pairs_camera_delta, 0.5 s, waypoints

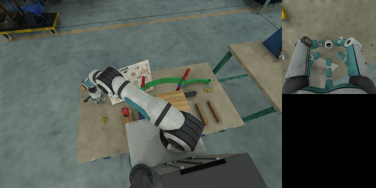R -373 41 1077, 0 47 88, 0 -88 47, 55, tips 0 -36 147, 34 -11 147, 21 29 147, -21 29 147, -34 -11 147. Base. Head -12 62. Camera 1033, 0 -47 -88

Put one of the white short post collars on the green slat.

position x=+0 y=+17 z=+30 grip=-11 thumb thumb_x=+0 thumb_y=+4 thumb_z=+0 index index_x=-3 index_y=+1 index_z=+0 middle middle_x=-3 middle_y=-3 middle_z=+0 ring ring_x=+3 ring_y=-3 ring_z=+0 little little_x=+4 little_y=+1 little_z=+0 | base forward=+0 left=+0 turn_left=+0.0 | head pan=+0.1 tilt=+0.0
